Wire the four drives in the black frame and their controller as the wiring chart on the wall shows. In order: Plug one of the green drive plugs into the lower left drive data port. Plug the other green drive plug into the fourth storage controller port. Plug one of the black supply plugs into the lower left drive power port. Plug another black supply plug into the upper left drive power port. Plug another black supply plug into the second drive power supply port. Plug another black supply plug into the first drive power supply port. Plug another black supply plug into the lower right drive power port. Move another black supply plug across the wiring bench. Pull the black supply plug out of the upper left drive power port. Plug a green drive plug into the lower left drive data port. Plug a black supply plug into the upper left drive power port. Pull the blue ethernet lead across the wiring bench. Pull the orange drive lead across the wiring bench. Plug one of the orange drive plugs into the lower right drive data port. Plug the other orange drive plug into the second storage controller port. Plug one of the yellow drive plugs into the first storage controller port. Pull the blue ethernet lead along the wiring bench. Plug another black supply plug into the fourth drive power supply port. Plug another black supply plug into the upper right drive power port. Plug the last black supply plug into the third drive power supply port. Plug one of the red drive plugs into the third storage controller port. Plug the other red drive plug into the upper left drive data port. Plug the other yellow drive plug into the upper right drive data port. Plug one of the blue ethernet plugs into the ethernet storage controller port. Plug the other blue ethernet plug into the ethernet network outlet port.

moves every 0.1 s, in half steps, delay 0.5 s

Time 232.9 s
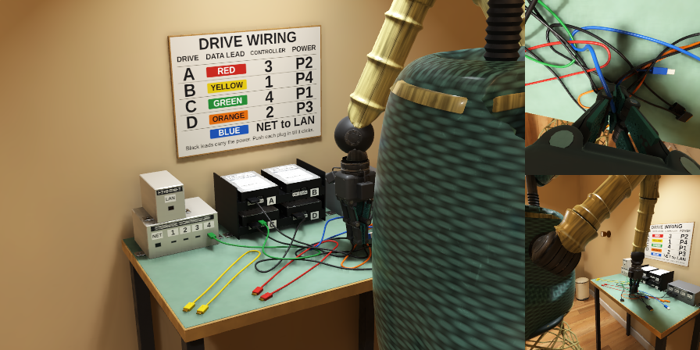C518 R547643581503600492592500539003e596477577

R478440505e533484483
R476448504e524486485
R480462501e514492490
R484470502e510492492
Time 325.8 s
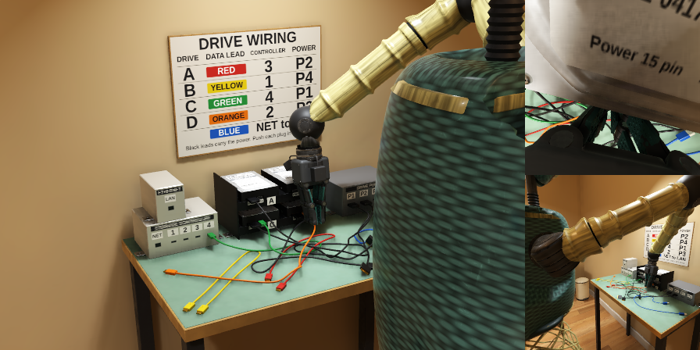C518 R525645616506599487591500542007e616516606

R494494513
R493494514
R491496518
hold
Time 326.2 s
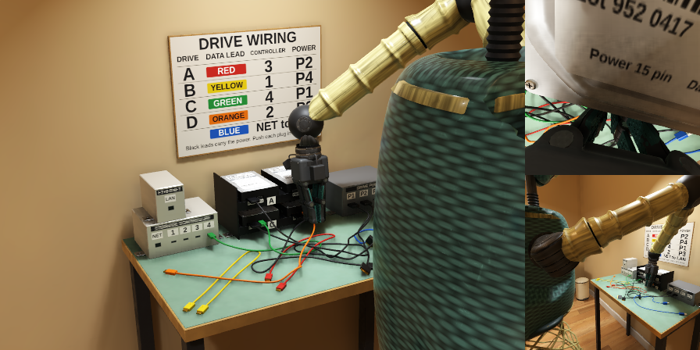C518 R525644617506599487591500542007e616516606

R491498518
hold
hold
R497498505
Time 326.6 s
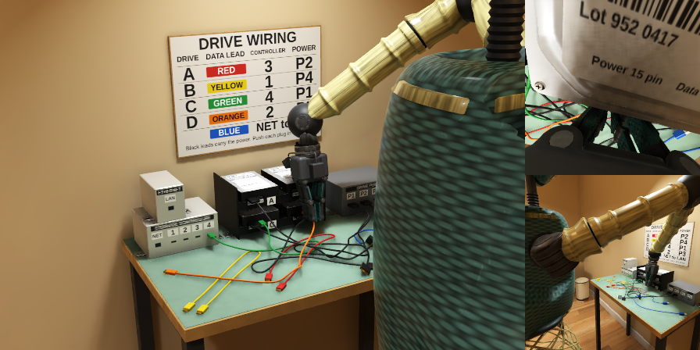C518 R525644617507599486591500542007e616516606

R501498496505500503512e512492496
R502498494
hold
R501498496
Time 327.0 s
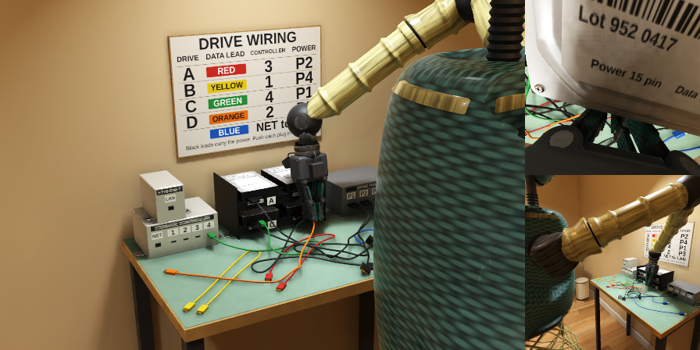C518 R525644617507599485591500543007e615516606

R499496497
R499482497
R499470497
R499476497
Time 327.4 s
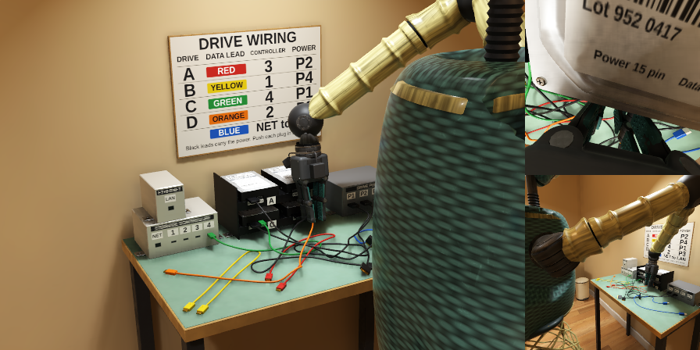C518 R525644617506599487591500543019e617516606

hold
R499500502
hold
hold
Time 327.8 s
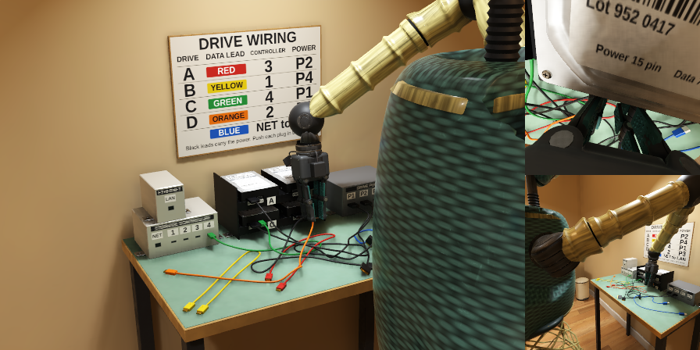C518 R525642617506599488591500542019e617514606

R498484489
R494460477500496500500e509478489
R474442459502490501500e497468483
R448436440502484501505e472464481
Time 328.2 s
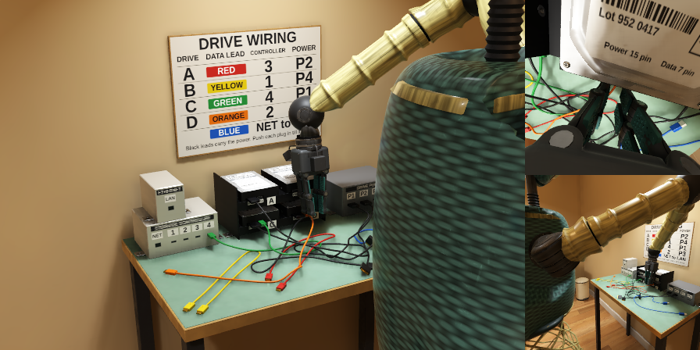C518 R525639616506599487591500543019e618513605

R423446431503478499500e443470482
R407466430503474499507e419482485
R399484432502472501500e406494486
R395492434501472503504e403500487
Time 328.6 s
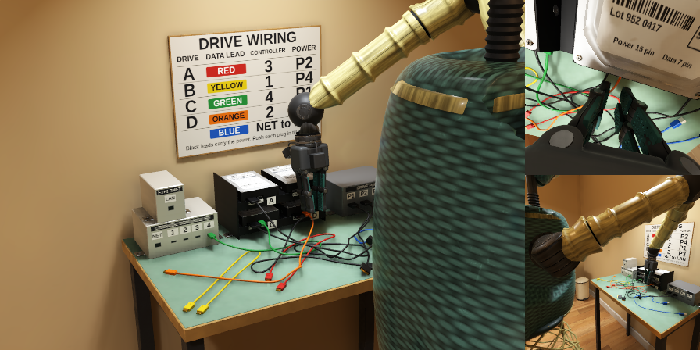C518 R524635614506599488590500544019e619510604

R395496434501470503500e403506484
R394498436502470504504e402510482
R394502436502472504500e405516481
R394508436502472504504e402522479
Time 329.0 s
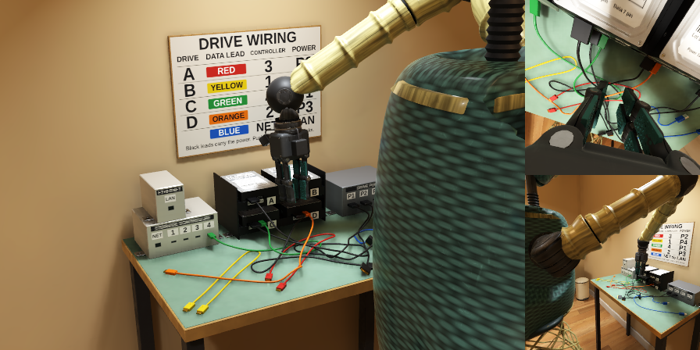C518 R510624601507599491582499557028e608504600

R396518437502472504500e403528477
R399530439502472504503e404536475
R406548443501474506500e405546476
R412566448501476506500e410554477
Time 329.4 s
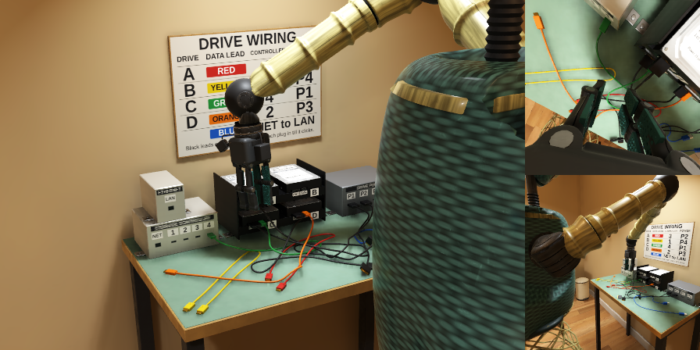C518 R487623587508599494568499573036e586505596

R433574461501482503500e425556482
R457574474501488503500e444552490
R478560490501494503500e469538496
R491542496501496503500e484524499
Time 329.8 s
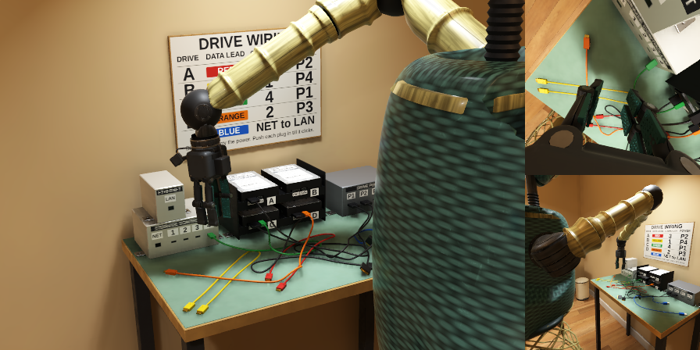C518 R464626573507600497551499586043e564511591

R497524498e494514501
R500510500
hold
hold
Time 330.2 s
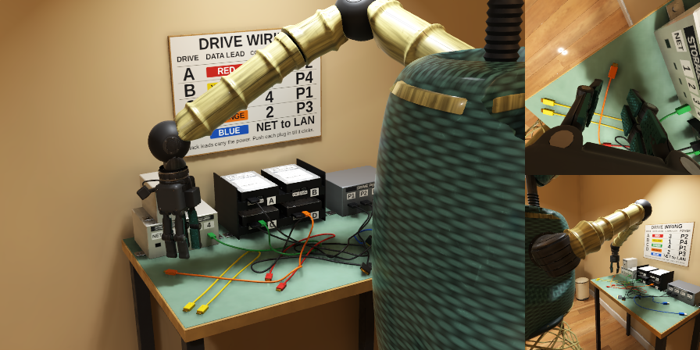C518 R449641564506600498538499592043e547523587

hold
hold
hold
hold
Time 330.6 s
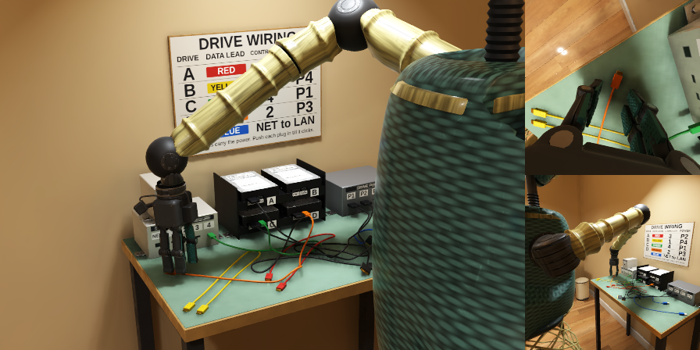C518 R448647563505600498536500593043e544527586

hold
R498502499501502503477
R497506498502506508500
R496508495504508512500
R496508495505506510500
R497508498
R498512499
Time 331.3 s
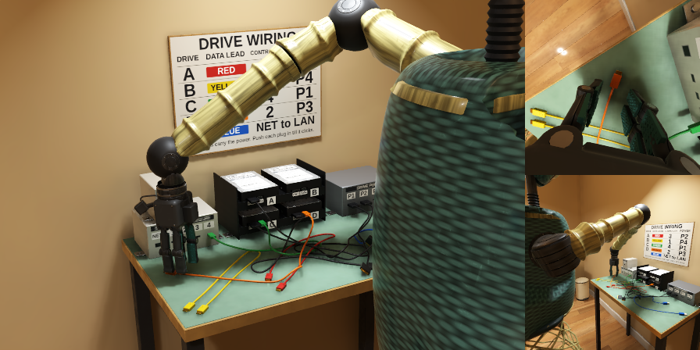C518 R448647563505600498537500593043e545527586

R499512502500502500500
R502508501
R500506500
hold
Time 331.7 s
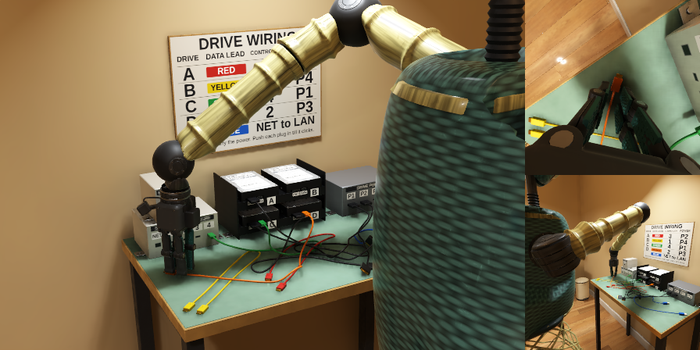C518 R447649563498600501541500591020e545524586

hold
hold
hold
hold
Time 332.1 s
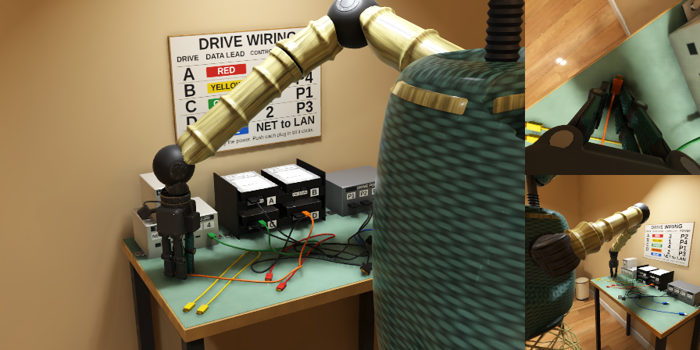C518 R447651563498600501541500591020e544525585

hold
hold
hold
R500500500500500500492
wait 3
R501500498500500500493
hold
hold
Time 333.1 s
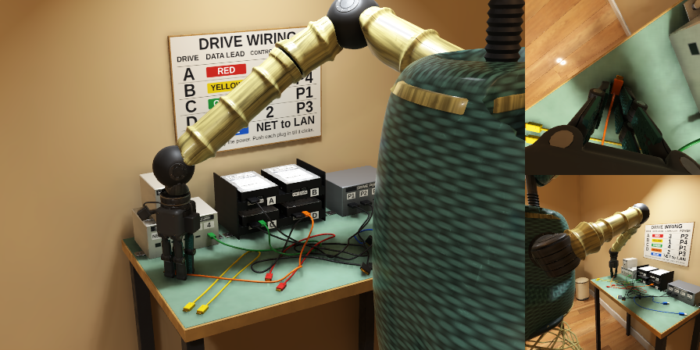C518 R447652563498600501541500591020e544525585

hold
R502476501
R501448503500502500500
R503422509501512503500e529450495
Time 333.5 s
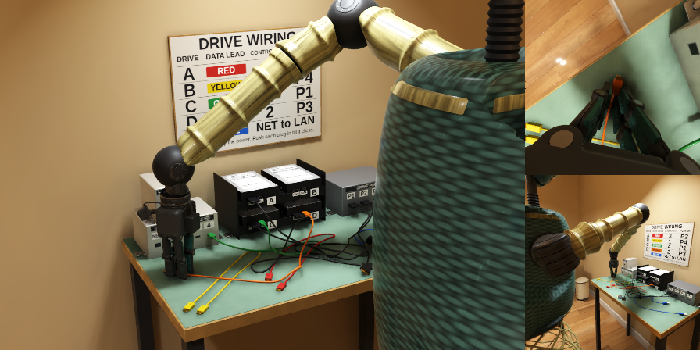C518 R447652563498600501541500591013e544525585

R511416517502526504500e538440494
R518438531506544506500e534438489
R524474544506560509500e522444481
R522506555508566510500e506456476
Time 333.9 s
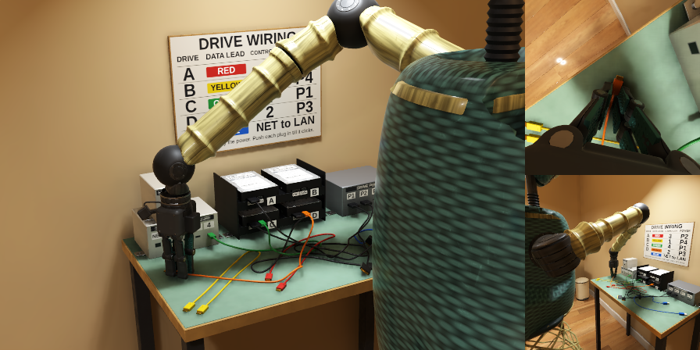C518 R447650563498600501541500591013e545524585

R519526558509564508500e489472473
R508540550508546505500e477494480
R501546539506526502500e473514490
R497542527504514501500e478520497
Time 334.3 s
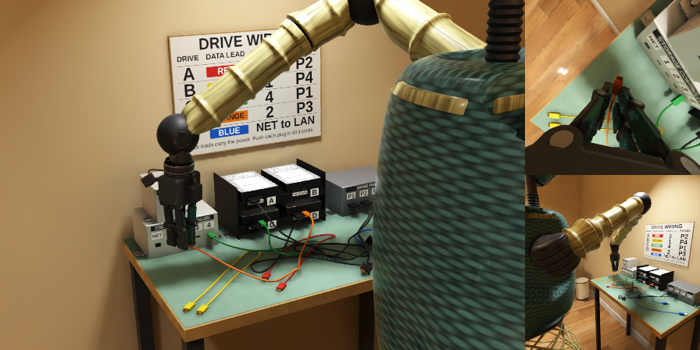C518 R449634567495600504558500581013e551512583

R497528515
R498512506502502501500
hold
hold
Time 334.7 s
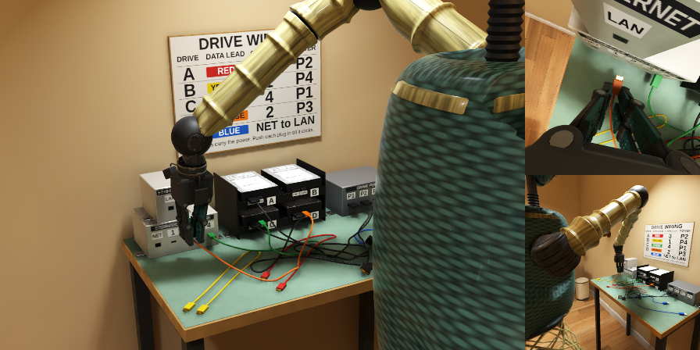C518 R453639578492599513587501549013e550506579

hold
hold
hold
hold
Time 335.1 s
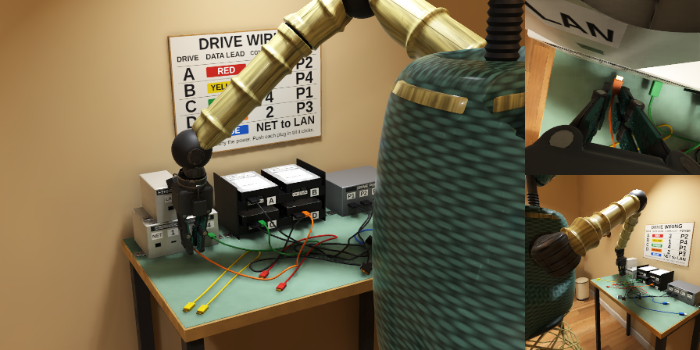C518 R453645583493599515590500543013e547509579

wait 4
R498498506
R498498511
R496500509
R497504505
R498504503
R497502505
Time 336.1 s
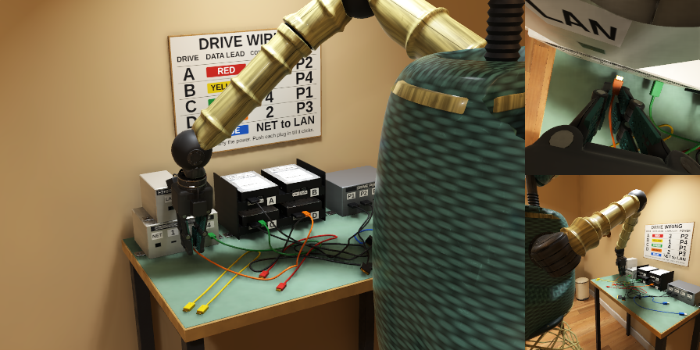C518 R452645582493599515590500543013e547509579

R498502506
R499500509
R498498511
R494496513
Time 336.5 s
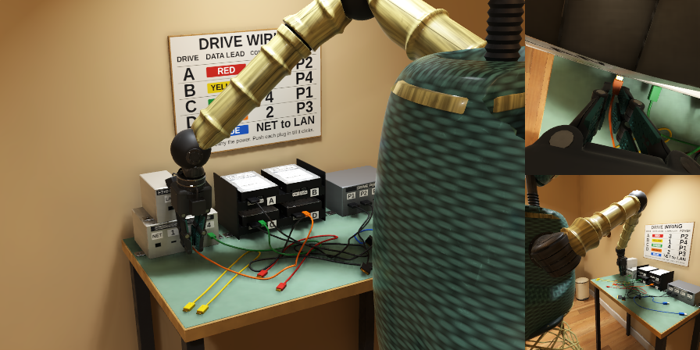C518 R452646584493599515590500543013e547510579

R495496516
R495494516
R495494516
hold
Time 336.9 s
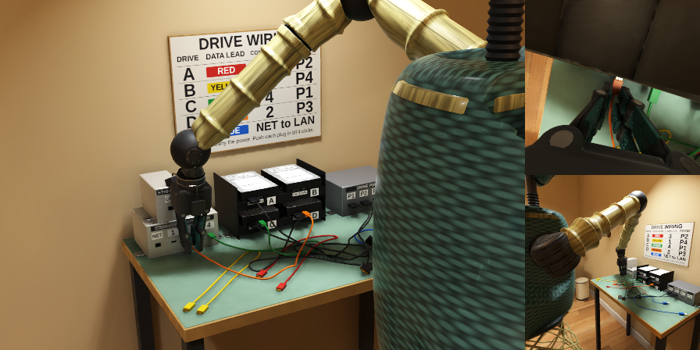C518 R452646585493599515590500543013e547511580

hold
R498496506
R501496503503500502510
R502496501502500501506
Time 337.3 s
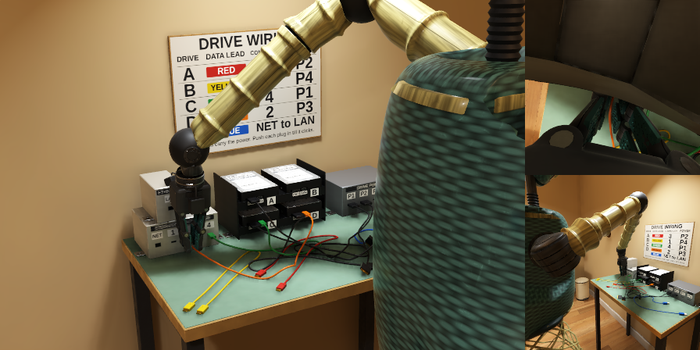C518 R451645586494599514590500543013e547512581

hold
hold
R500498500
R500488500
R500480500
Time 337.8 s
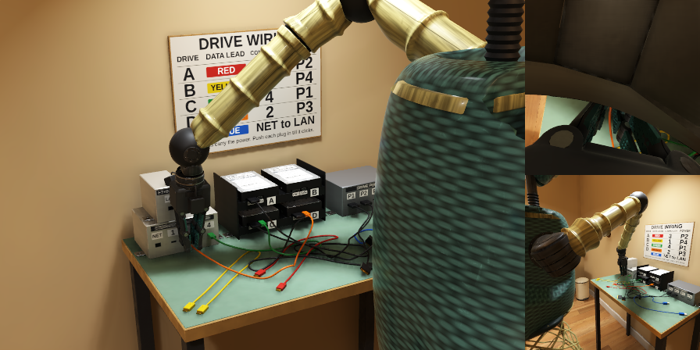C518 R451645586493599514590500543018e547511580

hold
R501496498
R500500500
Re502504504
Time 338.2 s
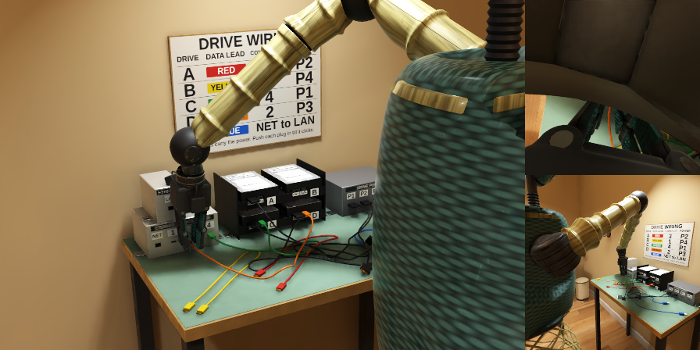C518 R451645586493599514590500543019e548511580

hold
hold
R506482480500494500500
R513464458500482500500
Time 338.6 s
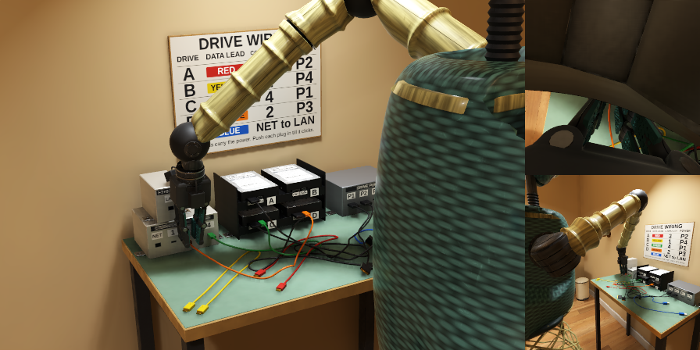C518 R451642586493599515590500543019e548509580

R517458437498460499500e532476506
R516468424495438497505e536496521
R514482428494426494500e529512529
R508490433495422492508e521526530
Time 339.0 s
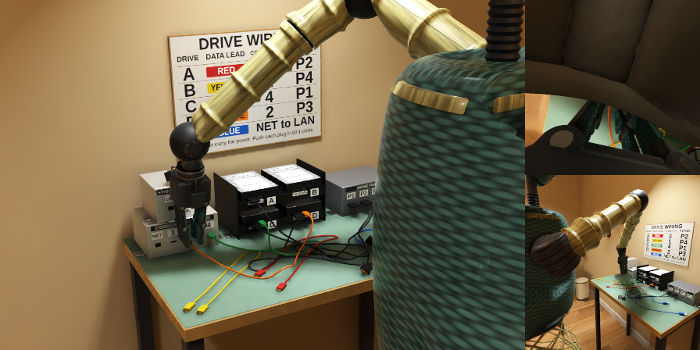C518 R451642586493599514590500543019e549510580

R504494438495424492500e514534530
R504498443495424492504e507536526
R504500446497422493500e500534522
R503500445497422493503e494536517
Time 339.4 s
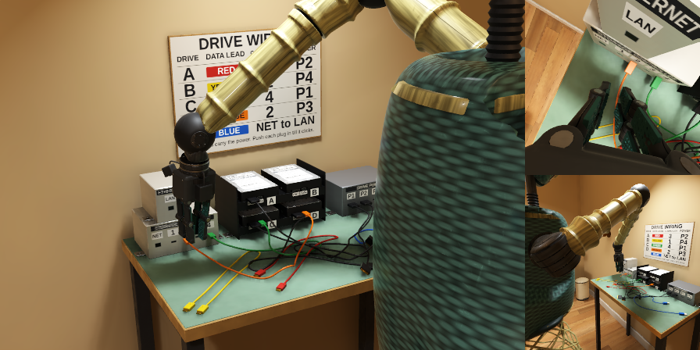C518 R454635574490599511575500566020e555505581

R502500446500424493500e487528508
R502504446502422494504e482526502
R502508446503422492500e477526499
R503512447503424492504e473528497
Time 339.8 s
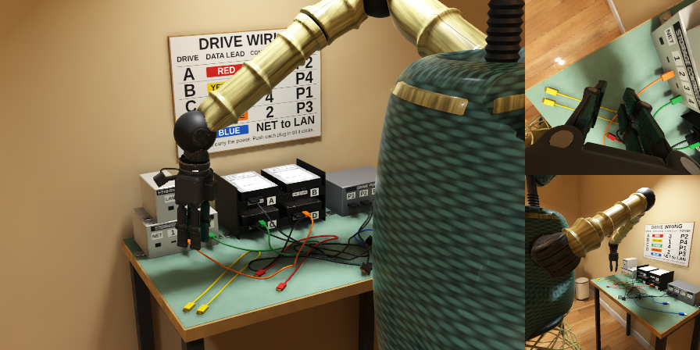C518 R456633560492600503526499596032e557511587

R503522447504424493500e468528494
R502532449505424496500e467530493
R501540458504436498500
R502546468504452498500
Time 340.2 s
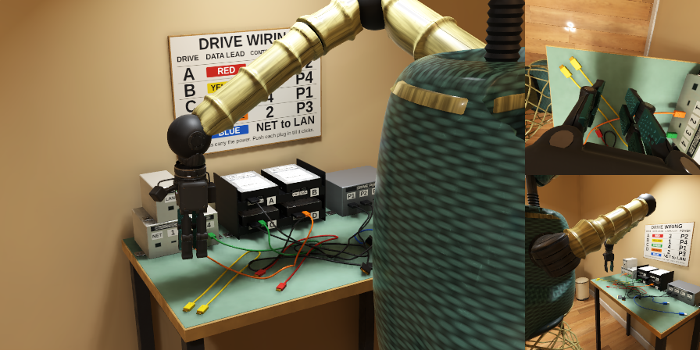C518 R456634549497600499468500595039e555517589

R500540481503470499500
R499530490501484498500
R501516496500492500500e495518504
Re503510507
